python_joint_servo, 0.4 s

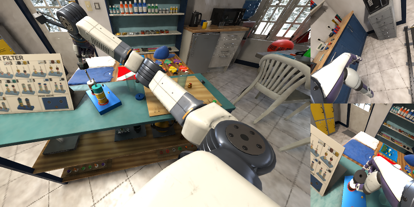R joints 90 16 -50 57 43 -91 59, 759 -144 222, 10 28 -95, 90 -44 -4, 26, tips 14 18 124, 14 72 125, 6 45 63, -10 43 56, -22 41 51. L joints 83 135 -59 105 67 -98 61, 100 731 205, 0 0 -100, 12 -99 0, 96, tips 15 12 123, 21 -106 124, 4 -106 125, -13 -107 122, -28 -104 102. Torso joints 531. Base. Head -43 44. Camera 110 -56 446, 53 -49 -69, -68 -73 0
right.servo_j([1.566, 0.273, -0.865, 0.992, 0.748, -1.580, 1.030])
right.gripper.move(0.026)
right.move_thumb(0.014, 0.018, 0.124)
right.move_index(0.014, 0.072, 0.125)
right.move_middle(0.006, 0.045, 0.063)
right.move_ring(-0.010, 0.043, 0.056)
right.move_little(-0.022, 0.041, 0.051)
left.servo_j([1.456, 2.348, -1.036, 1.825, 1.164, -1.716, 1.060])
left.gripper.move(0.096)
left.move_thumb(0.015, 0.012, 0.123)
left.move_index(0.021, -0.106, 0.124)
left.move_middle(0.004, -0.106, 0.125)
left.move_ring(-0.013, -0.107, 0.122)
left.move_little(-0.028, -0.104, 0.102)
torso.move(0.531)
base.move(0.000, 0.000, 0.000)
head.move(-0.750, 0.768)

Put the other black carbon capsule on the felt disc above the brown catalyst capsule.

right.servo_j([1.551, 0.283, -0.881, 1.011, 0.754, -1.566, 1.048])
right.gripper.move(0.011)
right.move_thumb(0.015, 0.033, 0.122)
right.move_index(0.016, 0.059, 0.122)
right.move_middle(0.006, 0.044, 0.063)
right.move_ring(-0.010, 0.043, 0.055)
right.move_little(-0.021, 0.040, 0.052)
left.servo_j([1.457, 2.348, -1.038, 1.826, 1.163, -1.715, 1.061])
